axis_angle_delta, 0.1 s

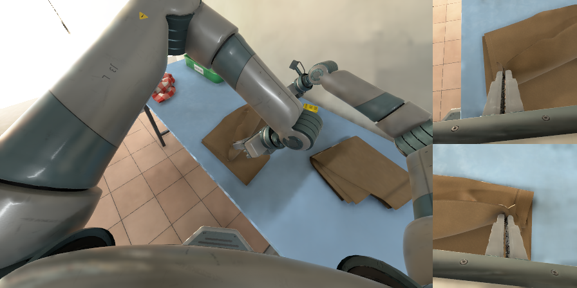R 787 -218 71, 41 43 -81, 72 -70 0, 4. L 469 -46 95, 42 42 -80, 71 -70 0, 3. Base. Head 5 52. Camera 131 5 533, 61 6 -79, 9 -100 0

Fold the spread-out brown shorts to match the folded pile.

right position: -0.7 -0.6 -0.6; rotation: 0.79 -0.61 0.00 2.1; gripper: 0.2
left position: -1.1 -0.9 -1.1; rotation: 0.79 -0.61 0.00 2.1; gripper: 0.1
base: 0.0 0.0 0.0
